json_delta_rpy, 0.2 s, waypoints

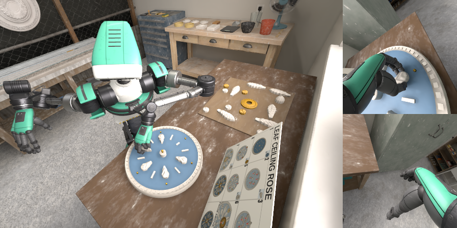R 284 -414 1021, -2 2 -100, 93 -36 -2, 96, tips 15 -12 123, 21 106 124, 4 107 126, -12 107 121, -28 104 102. L 415 -46 839, -1 0 -100, -62 79 0, 26, tips 15 -26 124, 24 -68 126, 6 -67 125, -10 -43 56, -22 -42 51. Base. Camera 919 -79 1486, -68 28 -68, 46 88 -10

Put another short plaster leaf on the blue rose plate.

{"right": {"position": {"x": 0.1, "y": -0.1, "z": 0.2}, "rotation": {"roll": 0.0, "pitch": 0.3, "yaw": 0.1}, "thumb": {"thumb_x": -0.1, "thumb_y": 0.2, "thumb_z": 0.1}, "index": {"index_x": 0.0, "index_y": -0.3, "index_z": 0.1}, "middle": {"middle_x": 0.0, "middle_y": -0.2, "middle_z": 0.0}, "ring": {"ring_x": 0.1, "ring_y": 0.8, "ring_z": 0.0}, "little": {"little_x": 0.0, "little_y": -0.6, "little_z": 0.4}}, "left": {"position": {"x": 0.0, "y": 0.0, "z": -0.1}, "grip": 0.32, "thumb": {"thumb_x": 0.2, "thumb_y": 2.7, "thumb_z": 0.3}, "index": {"index_x": 0.0, "index_y": -1.9, "index_z": 0.2}, "middle": {"middle_x": 0.1, "middle_y": -2.9, "middle_z": 0.3}, "ring": {"ring_x": -0.1, "ring_y": -0.2, "ring_z": -0.2}, "little": {"little_x": 0.7, "little_y": 1.0, "little_z": 0.7}}, "base": {"forward": -0.1, "left": 0.3, "turn_left": 0.1}}
